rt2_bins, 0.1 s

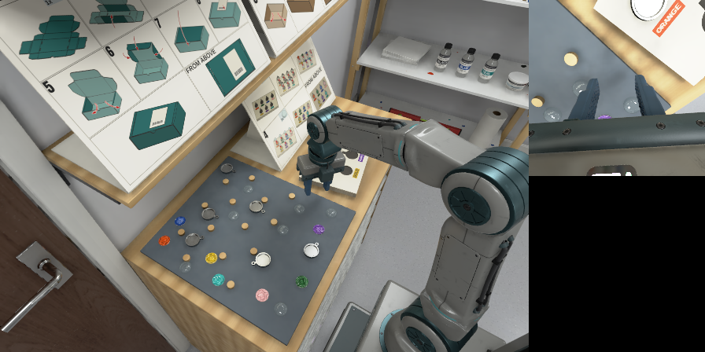R 432 -161 58, 1 1 -100, -64 -77 -1, 44. Base. Camera 219 368 763, 38 -53 -76, -83 -56 -4

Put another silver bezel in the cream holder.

0 121 143 128 129 128 120 154 128 128 128
